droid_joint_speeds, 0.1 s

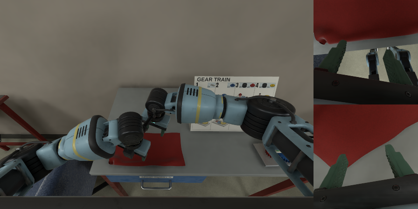R joints 87 11 -93 85 -108 79 -83, 464 10 907, 8 5 -100, 36 93 8, 66. L joints 60 25 -69 117 51 -109 56, 352 87 906, 7 5 -100, -37 -92 -8, 66. Torso joints 501. Base. Head 0 45. Camera 117 0 1428, 71 0 -71, 0 -100 0

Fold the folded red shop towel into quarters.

[0.11, -0.49, 0.03, -0.91, 0.33, 0.08, -1.42, 0.34, 0.29, -0.21, -0.14, -0.27, 0.38, 0.16, 1.03, 0.35, 0.002, 0.000, 0.000, 0.00, 0.00, 0.00]
